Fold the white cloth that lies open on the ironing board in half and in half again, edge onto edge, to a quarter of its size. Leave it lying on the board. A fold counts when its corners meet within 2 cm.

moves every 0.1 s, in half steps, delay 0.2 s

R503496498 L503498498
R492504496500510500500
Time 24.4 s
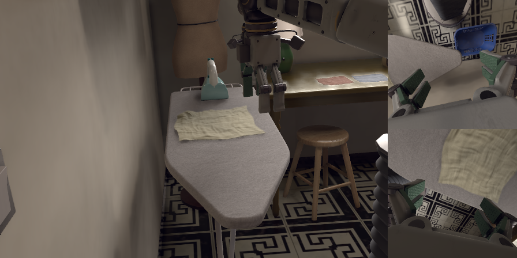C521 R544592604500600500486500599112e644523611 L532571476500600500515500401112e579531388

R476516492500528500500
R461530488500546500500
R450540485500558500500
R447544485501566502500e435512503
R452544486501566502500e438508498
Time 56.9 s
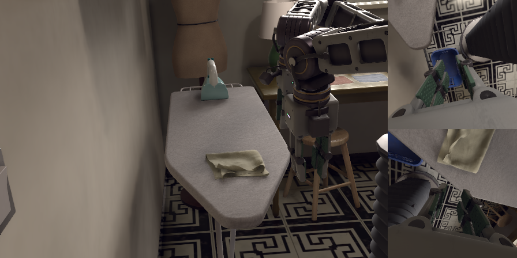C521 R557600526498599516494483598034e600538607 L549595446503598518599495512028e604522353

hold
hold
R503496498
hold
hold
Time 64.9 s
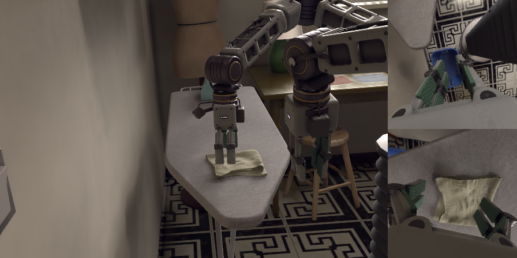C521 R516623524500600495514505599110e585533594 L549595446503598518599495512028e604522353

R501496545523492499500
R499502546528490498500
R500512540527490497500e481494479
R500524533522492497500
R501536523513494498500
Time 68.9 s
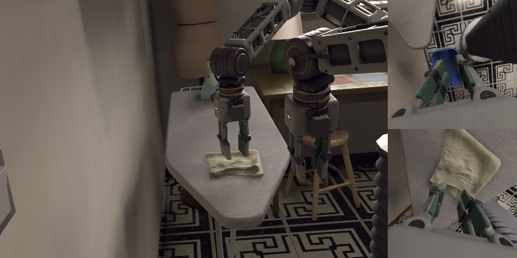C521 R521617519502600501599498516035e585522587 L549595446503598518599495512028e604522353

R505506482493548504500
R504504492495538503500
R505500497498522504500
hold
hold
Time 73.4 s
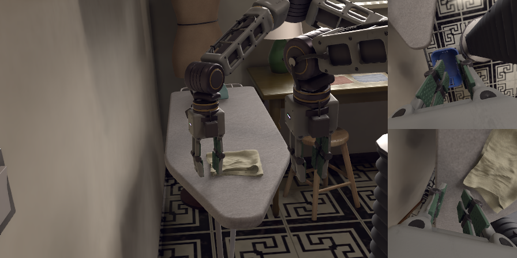C521 R502624510498600498597502525035e572527575 L549595446503598518599495512028e604522353

R481458501
R459454503
R440462507
R431472508 L502498499
R431480505e465532466
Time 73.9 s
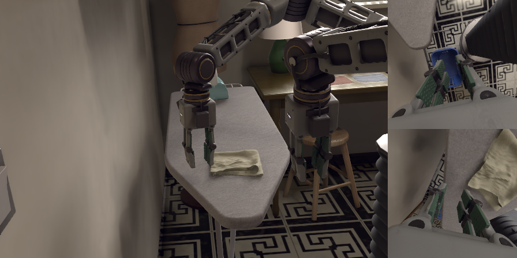C521 R495616510498600498597502525035e572526573 L549595446503598518599495512028e604522353

R444486506e468542478
R461490507e475544488
R481494503
hold
hold
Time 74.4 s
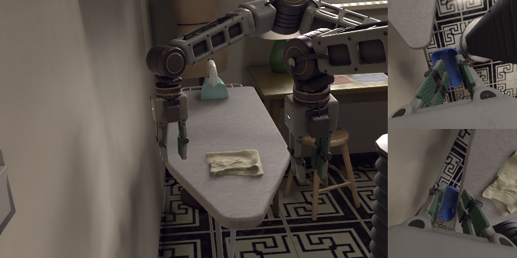C521 R479612511499600498597502525035e565534567 L549595446503598518599495512028e604522353

hold
R526496502500504500500
R550494507500506500500
R573490512500508500500
R586490515500510500500
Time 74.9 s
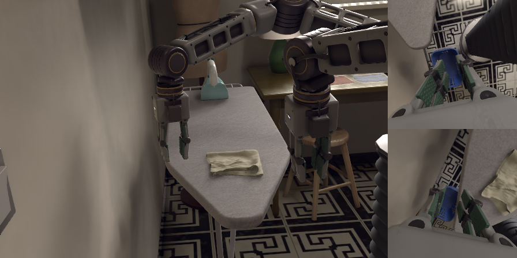C521 R484612512498600498597502523035e567533571 L549595446503598519599495512028e604522353

R596494518500510500500
R600498520501512497500e546496558
R601504522501516497500e545504557
R600510525502518496500
R600516525502520496500
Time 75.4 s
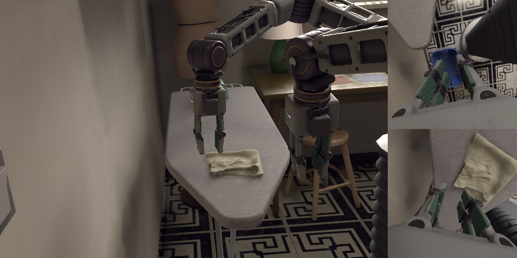C521 R507612517498600498599502513035e578530585 L549595446503598519599495512028e604522353

R599524523502522496500
R593534520502524496500
R582544515502524496500
R564552503502516499500e510526519
R545554492
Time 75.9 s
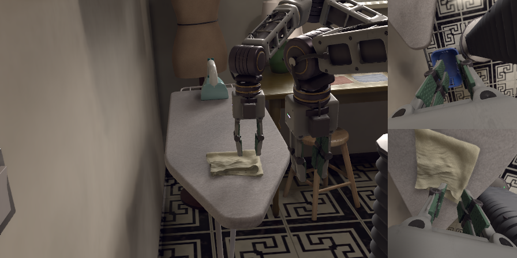C521 R532619523499600500600501493035e591532600 L549595446503598518599495512028e604522353

R529544486
R518530483
R511514488
R506502491
R508502490
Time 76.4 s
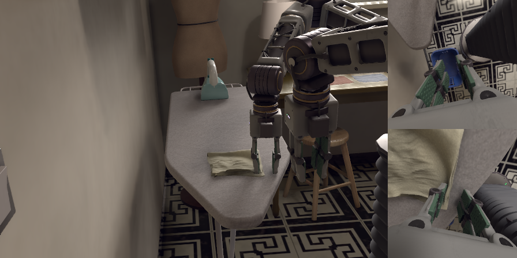C521 R541630521499600500599501488036e592536601 L549595446503598518599495512028e604522353

R508502487
R510502486
R510502486
R509494492
R507484496
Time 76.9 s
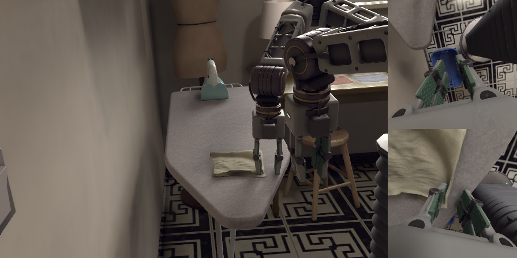C521 R542630519499600500599501488036e590535600 L549595446503598518599495512028e604522353

R505466497
R505452497
R503464498
hold
R502496499
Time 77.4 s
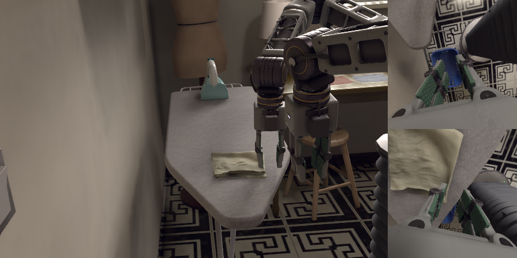C521 R543623518500600500599500488035e592533600 L549595446503598518599495512028e604522353

hold
R502494499500500500540
R497474495500500500540
R486452490500500500540
R466442477500500500532
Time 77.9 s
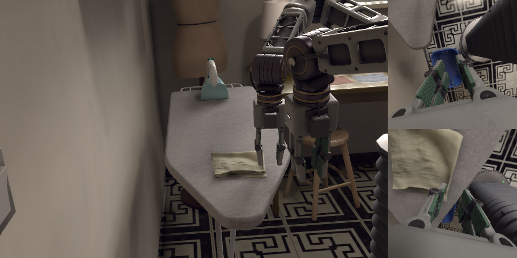C521 R543622518500600500599500488041e592533600 L549595446503598518599495512028e604522353

R446444466e464472457
R437456460e456476448
R437468460e455480446
R447476468
R463484477
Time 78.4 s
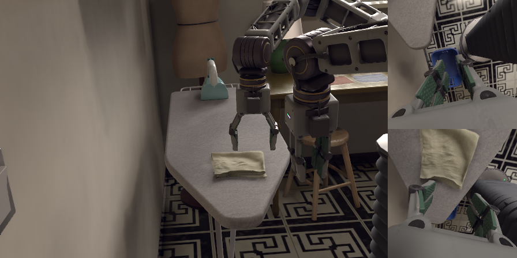C521 R530610510500600500599500488080e587526592 L549595446503598518599495512028e604522353

R482492488
hold
hold
hold
R502496499500500500500
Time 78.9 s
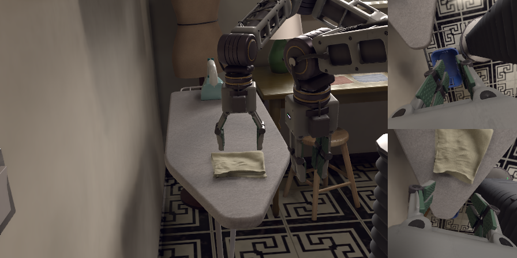C521 R523607506500600500599500488080e581524585 L549595446503598518599495512028e604522353

hold
R490498499499500496500
R469500501499500491500
R448502501498500487500
R431502500498500482500
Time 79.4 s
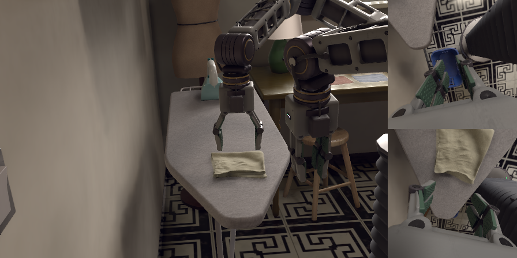C521 R521607506502600500599498488080e581524584 L549595446503598518599495512028e604522353

R425502499497500481500
R428500500497500481500
R439500502496500483500e452538446
R452498500499500488500e459548460
R471500503500500493500e470546477
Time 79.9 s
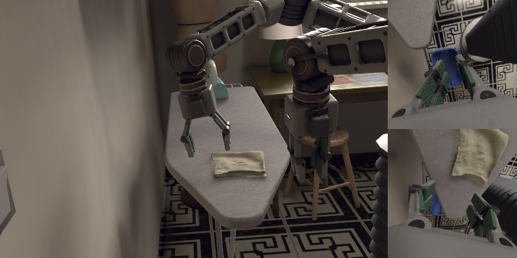C521 R502608506520598498597480489080e569529571 L549595446503598518599495512028e604522353

R489498502e483528489
hold
hold
hold
hold
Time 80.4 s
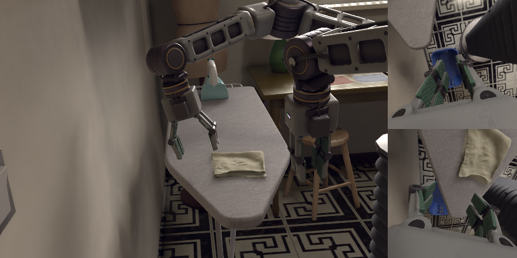C521 R496609506525597497596475489080e563537567 L549595446503598518599495512028e604522353

hold
hold
hold
hold
hold
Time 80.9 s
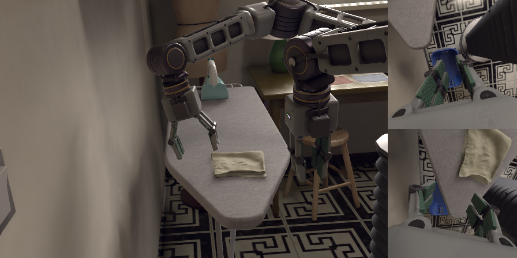C521 R496609506525597497596475489080e563537567 L549595446503598518599495512028e604522353

hold
hold
hold
hold
hold
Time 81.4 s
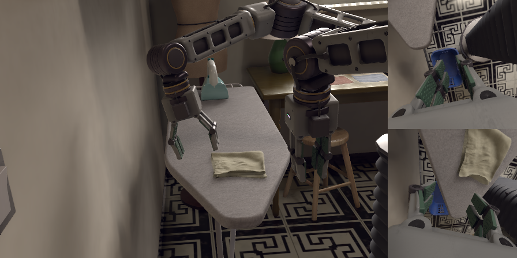C521 R496609506524597497596475489080e563537567 L549595446503598518599495512028e604522353

hold
hold
hold
hold
hold
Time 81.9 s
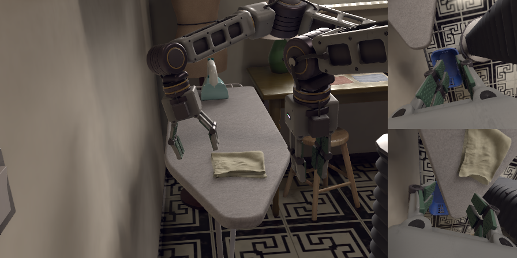C521 R496609506524597497596475489080e563537567 L549595446503598518599495512028e604522353

done
